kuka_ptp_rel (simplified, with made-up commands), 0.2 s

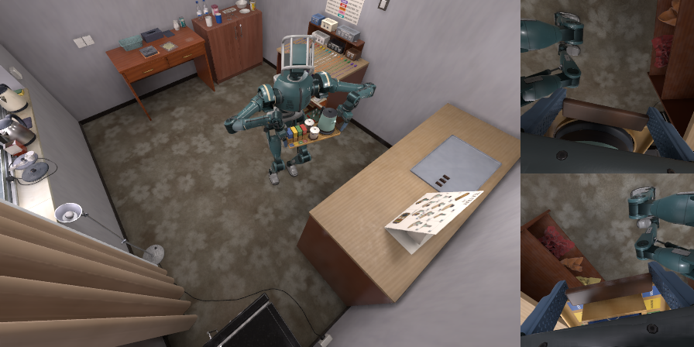R joints 82 63 -61 127 106 -97 -24, 344 -201 231, 1 23 -97, -100 0 -1, 100. L joints 82 64 -61 127 106 -98 -24, 344 206 233, 1 -22 -97, 100 1 1, 100. Torso joints 369. Base. Camera 1214 -620 1298, -52 15 -84, 32 95 -3

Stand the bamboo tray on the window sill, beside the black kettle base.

R: PTP_REL {A1 0.02, A2 0.11, A3 0.06, A4 0.15, A5 0.06, A6 0.02, A7 0.05}
R: GRIP(88.0)
L: PTP_REL {A1 0.05, A2 0.04, A3 0.05, A4 0.15, A5 0.06, A6 -0.01, A7 0.12}
L: GRIP(87.5)
SET_base({forward -4.8, left -2.4, turn_left -0.33})
